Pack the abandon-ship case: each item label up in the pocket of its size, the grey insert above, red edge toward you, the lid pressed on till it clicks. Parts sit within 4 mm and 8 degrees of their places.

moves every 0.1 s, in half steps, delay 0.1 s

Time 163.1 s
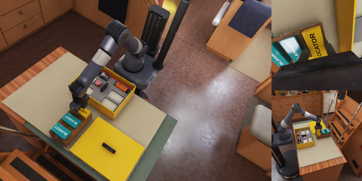C554 R469772389501600501553499585050e509660441

hold
R500482506500500500492
R499462513
R499446540
R499444567
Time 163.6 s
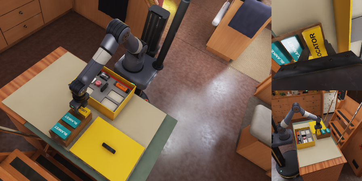C554 R469768390501600501553499585050e510658443

R500448586
R500460595
R500474598
R501486603
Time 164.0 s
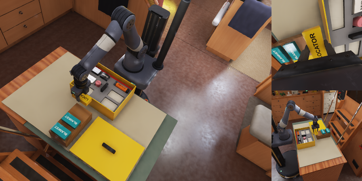C554 R469758407501600500553499585050e515648456

R499508599
R500528592
R499548569
R501560547
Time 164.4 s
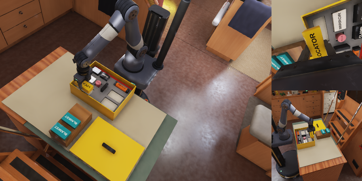C554 R469759428501600500553499585050e517643467

R501554523
R500536508
R500518503
hold
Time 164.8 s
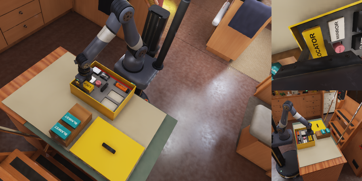C554 R469770434501600501553499585050e512646465

hold
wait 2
R500500500
R500504500
R500508500
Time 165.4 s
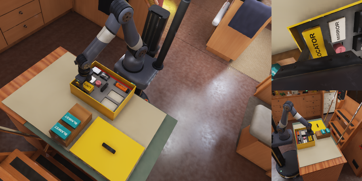C554 R469771434501600501553499585050e511646465

R500510500
R501510501
R501508501
R501508501
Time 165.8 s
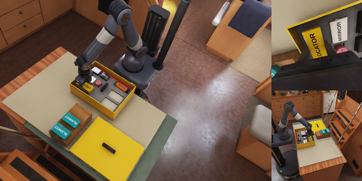C554 R469774434501600501553499585050e510647464

R500510500
R500508500
hold
hold
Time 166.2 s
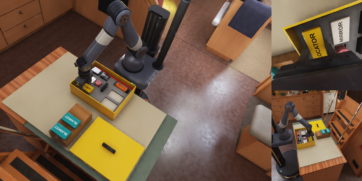C554 R469776434501600501553499585050e509648463

hold
R501498501500500500510
R501498501500500500504
hold
hold
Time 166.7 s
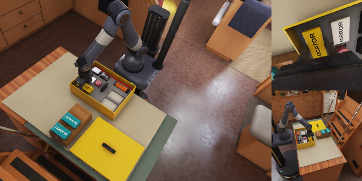C554 R469776434501600501553499585056e509648463

hold
hold
hold
R500478503
R500454503
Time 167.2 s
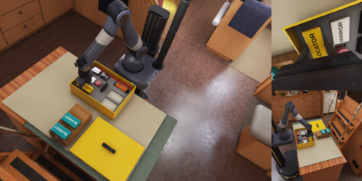C554 R469776434501600501553499585054e509648463

R500434500
R500426494
R494442471
R490460442500500500514
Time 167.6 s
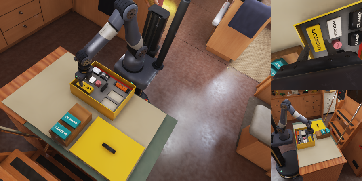C554 R469761433500600500553499585054e516643468

R486476417
R484486402
R484492396
R484494393
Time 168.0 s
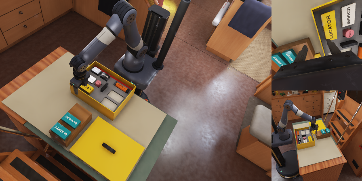C554 R466756414501600501553499585068e515646461

R482496395
R482498395
R484500396
R484506399
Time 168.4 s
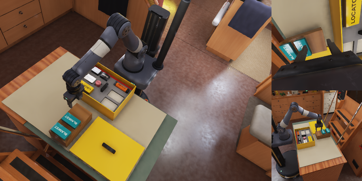C554 R462756393501600501553499585068e510655448

R486524414
R490540434
R494542462
R498532487
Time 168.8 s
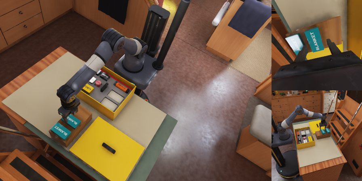C554 R459761374501600501553498585068e505668435

R500518500
hold
hold
hold
R500514503
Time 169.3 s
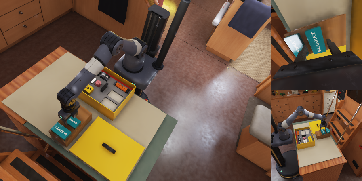C554 R459766372501600501553499585068e504671433

R500528503
R499530501
R499520501500500500480
R500512503
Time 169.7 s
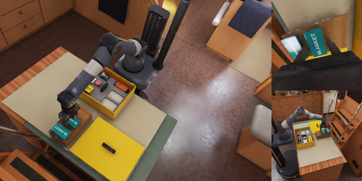C554 R458771372501600501553499585068e503673431

hold
R501500501
hold
hold
R501500501500500500493
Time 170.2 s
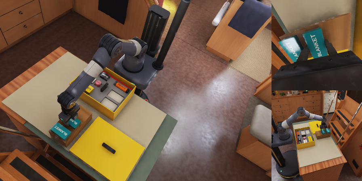C554 R459772372501600501553499585054e503673431

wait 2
R503480506
R509460511
R531452531
R556458551
R571466562
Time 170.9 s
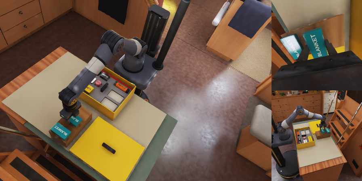C554 R462766375501600501553499585054e506667435

R578476568
R581486571
R583492572
R583496572
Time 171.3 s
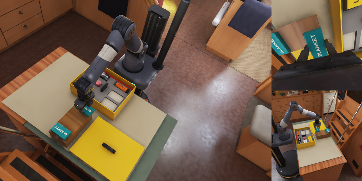C554 R479761389500600501553499585054e517653446

R583498572
R583502572
R583508572
R583514572
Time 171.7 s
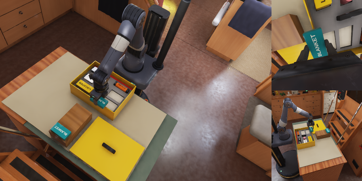C554 R497761405500600501553499585054e528644457

R580518570
R571526565
R564536558
R543536539
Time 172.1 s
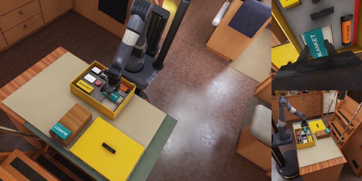C554 R514765420500600501553499585054e536639465

R519530517
R506518505
hold
hold
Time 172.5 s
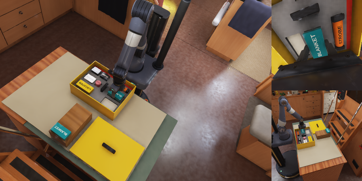C554 R520771425500600501553499585054e536640463

hold
R499504501
R499508501
R500510503
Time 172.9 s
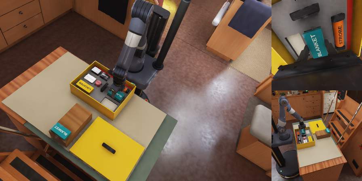C554 R520772425501600501553499585054e536640463

R500510500
R500510500
R499510501
R500510503
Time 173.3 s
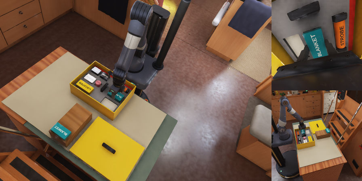C554 R520774425501600501553499585054e535641460

R500508500
R500504500
hold
hold
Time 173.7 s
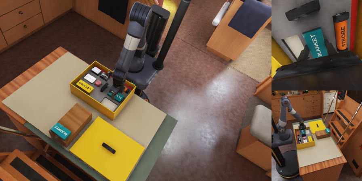C554 R521776425501600501553499585054e534642458

R499500501500498500510
R499500501500498500504
hold
hold
hold
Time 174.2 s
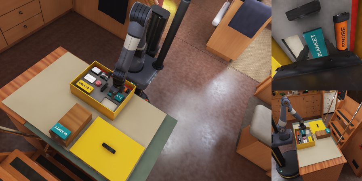C554 R520776425500600501553499585058e534642458

hold
R500478503
R497458500
R485448489
R470450473
